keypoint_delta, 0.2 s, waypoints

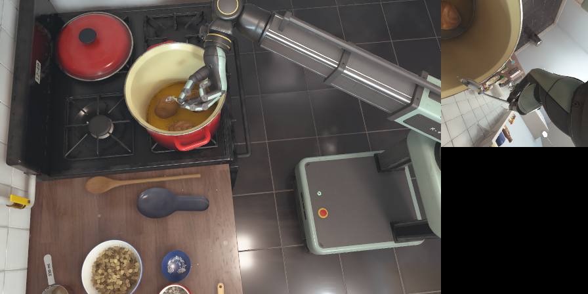R -76 727 330, -75 -4 -66, 56 49 -67, 0, tips 14 40 124, 24 49 125, 5 52 125, -11 43 56. Camera 1059, 1 96 29, 100 -1 0

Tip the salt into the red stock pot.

R495500505493500511493494508t501516494i496490495m500492496r500500500
